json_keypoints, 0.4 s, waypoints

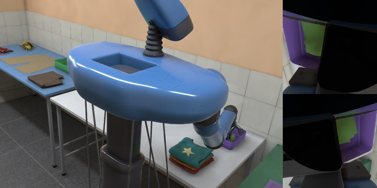R 707 -86 42, 28 5 -96, 96 -7 28, 16. L 715 10 40, 27 -9 -96, -96 8 -27, 16. Base. Camera -751 -633 953, 69 60 -40, 67 -74 5
{"right": {"points": [672.7, -91.8, 157.2, 689.3, -85.0, 37.2, 723.7, -87.6, 47.2]}, "left": {"points": [682.6, 21.0, 155.6, 697.3, 11.9, 35.5, 731.7, 8.9, 45.3]}, "base": [0.0, 0.0, 0.000]}

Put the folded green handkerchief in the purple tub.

{"right": {"points": [644.2, -94.6, 183.6, 673.8, -86.5, 66.2, 706.9, -86.6, 80.0]}, "left": {"points": [644.4, 18.5, 182.8, 673.8, 9.5, 65.5, 706.9, 9.0, 79.3]}, "base": [0.0, 0.2, 0.000]}
